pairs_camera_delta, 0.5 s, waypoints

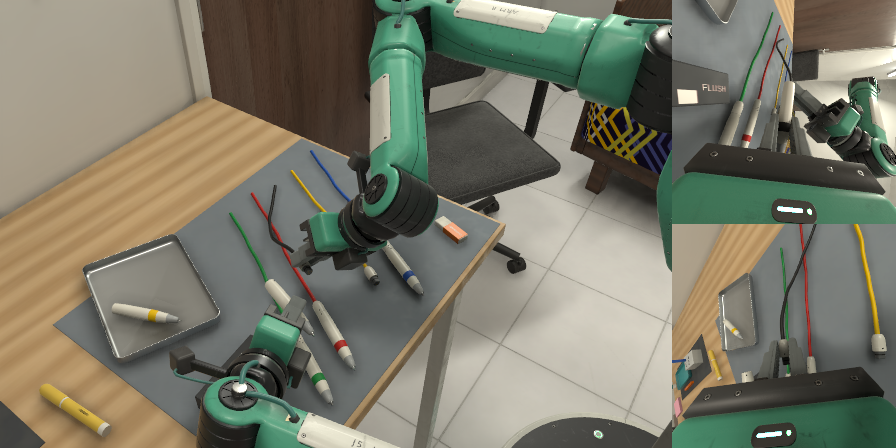R -46 51 894, -60 37 71, 77 2 64, 14. L -56 118 807, 24 -42 88, 31 -82 -47, 17. Camera 737, 0 -73 -68

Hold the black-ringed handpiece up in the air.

R: position x=+60 y=+26 z=+2 rotation rx=+10.4 ry=+15.5 rz=-10.2 grip=-14 | L: position x=+0 y=+0 z=+0 rotation rx=-0.6 ry=-0.1 rz=-0.4 grip=-17
